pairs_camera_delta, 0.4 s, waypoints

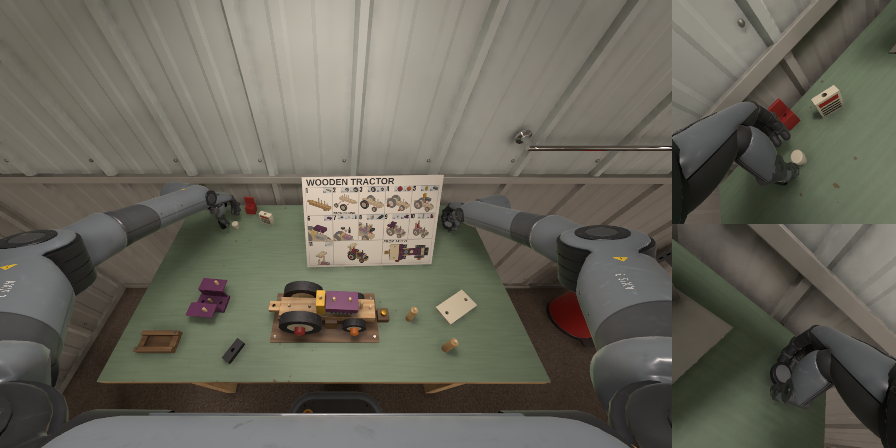R 425 1 890, -2 65 76, -1 -76 65, 31, tips 17 24 123, 26 72 125, 6 71 124, -13 40 60. L -383 -26 860, 2 65 76, -26 74 -62, 37, tips 17 -20 124, 26 -73 125, 6 -73 125, -13 -40 66. Base. Head 0 50. Camera 1526, 0 -64 -77

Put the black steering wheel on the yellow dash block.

R: position x=-8 y=-8 z=-42 rotation rx=-0.1 ry=-3.8 rz=-3.5 grip=-15 thumb thumb_x=+1 thumb_y=+10 thumb_z=-2 index index_x=+0 index_y=-6 index_z=-1 middle middle_x=+0 middle_y=-4 middle_z=-1 ring ring_x=+0 ring_y=+0 ring_z=-2 | L: position x=+0 y=+0 z=+0 grip=-1 thumb thumb_x=+0 thumb_y=+0 thumb_z=+0 index index_x=+0 index_y=+0 index_z=+0 middle middle_x=+0 middle_y=+0 middle_z=+0 ring ring_x=+0 ring_y=+0 ring_z=+0 | base forward=+0 left=+0 turn_left=+0.0 | head pan=+0.0 tilt=+0.1
